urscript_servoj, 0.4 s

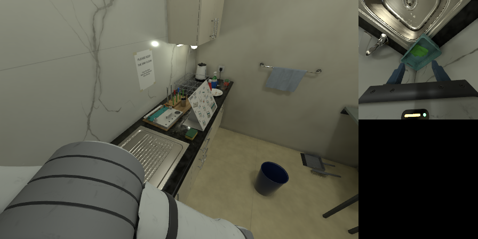R joints -87 29 78 -5 54 -14, 111 663 1205, 8 32 -94, -97 -20 -15, 65. Torso joints 589. Base. Camera 10 144 1634, 79 -6 -60, -8 -100 0
servoj([-1.5155, 0.5091, 1.3622, -0.0809, 0.9414, -0.2501])
rq_move(104)
set_torso([0.589])
set_base([0.000, 0.000, 0.0000])

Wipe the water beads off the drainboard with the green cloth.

servoj([-1.5298, 0.5631, 1.3581, -0.1285, 0.8508, -0.0652])
set_base([0.002, 0.000, -0.0005])
